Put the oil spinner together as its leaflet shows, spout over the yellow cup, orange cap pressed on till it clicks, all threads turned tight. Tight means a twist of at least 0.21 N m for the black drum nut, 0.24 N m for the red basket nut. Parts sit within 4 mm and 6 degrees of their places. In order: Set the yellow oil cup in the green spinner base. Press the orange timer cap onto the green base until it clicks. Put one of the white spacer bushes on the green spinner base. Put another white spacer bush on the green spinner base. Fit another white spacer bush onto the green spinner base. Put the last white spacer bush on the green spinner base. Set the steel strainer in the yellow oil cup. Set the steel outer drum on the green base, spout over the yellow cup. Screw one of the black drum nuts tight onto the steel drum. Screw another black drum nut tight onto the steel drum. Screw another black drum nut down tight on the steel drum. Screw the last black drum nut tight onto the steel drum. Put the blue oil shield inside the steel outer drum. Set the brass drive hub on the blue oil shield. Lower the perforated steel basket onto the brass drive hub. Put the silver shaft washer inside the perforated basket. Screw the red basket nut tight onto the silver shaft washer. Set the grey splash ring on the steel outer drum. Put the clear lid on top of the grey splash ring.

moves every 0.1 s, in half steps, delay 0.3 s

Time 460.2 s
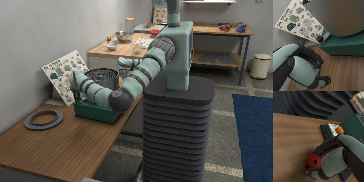C526 R477687646500600503523503403029t513517605i520558606m505558606e540637660 L420648523500600501548501412029t513482604i520440605m505440605e482607451

R502450499t502515497i499492498m500494498e499488519
R500424500i499491498m500493498e497476531
R498404496e492464543
R496398489t501515496e484456545
R492396482e476452543
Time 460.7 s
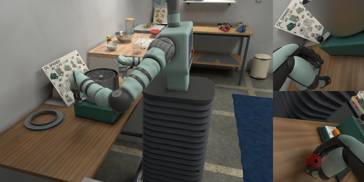C526 R477682645499600504523504403026t513519604i520558605m505559605e541636662 L420648523500600501548501412029t513482604i520440605m505440605e482607451

R486398474e465452535
R482402467e455452527
R479406457e448454517
R474410448e440456508
R469418439e434460495
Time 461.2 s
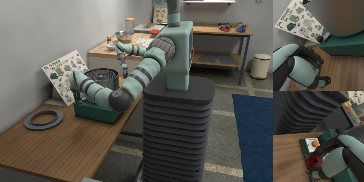C526 R475657642499600504523504403026t513520604i520558605m505558605e536624674 L420648523500600501548501412029t513482604i520440605m505440605e482606451

R466426434e430462484
R462432427e426466474
R462440423e427470463
R460450419e428474453
R460458415e431476445
